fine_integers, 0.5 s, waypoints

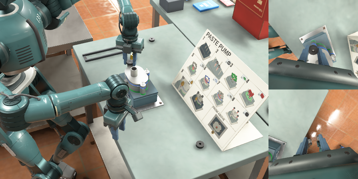R 536 -141 143, 0 0 -100, -7 -100 0, 37. L 413 248 133, 0 0 -100, 100 10 0, 30. Base. Camera 879 -829 1044, -28 68 -68, 92 38 0
53645,-14126,14337,31369,-1090,63,3729,41326,24811,13272,21093,23233,-28,2956,0,0,0

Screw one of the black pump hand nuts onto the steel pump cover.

53667,-14121,14307,31368,-1089,57,3729,41337,24821,12947,29519,10629,9,0,-2,2,0
